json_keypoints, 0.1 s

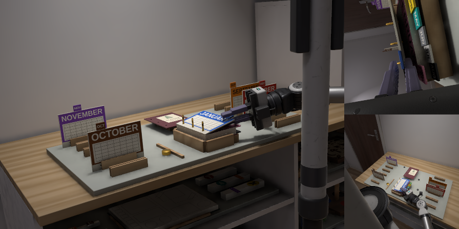R 519 206 85, 4 98 -19, 7 -19 -98, 13. Base. Camera -604 544 418, 95 -16 -26, -18 -98 -8
{"arm": {"points": [514.2, 88.1, 107.5, 517.4, 209.0, 101.0, 519.7, 202.8, 69.1]}, "base": [0.0, 0.0, 0.000]}

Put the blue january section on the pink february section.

{"arm": {"points": [508.2, 66.2, 111.4, 511.4, 187.1, 105.0, 513.7, 181.0, 73.1]}, "base": [-0.1, 0.1, 0.000]}
